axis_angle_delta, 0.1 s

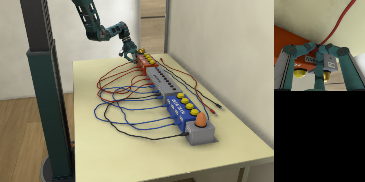R 408 300 828, 28 27 -92, -21 95 22, 8, tips 0 -20 153, 6 4 149, -8 5 149. Base. Camera 124 -1321 1417, 17 88 -45, 98 -19 -1

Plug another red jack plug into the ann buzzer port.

position: -0.4 0.0 0.2; rotation: -0.33 -0.53 -0.78 0.1; gripper: 12.1; thumb: 0.0 -5.0 0.1; index: 5.7 3.3 0.3; middle: -5.5 3.2 0.3
base: 0.0 0.0 0.0
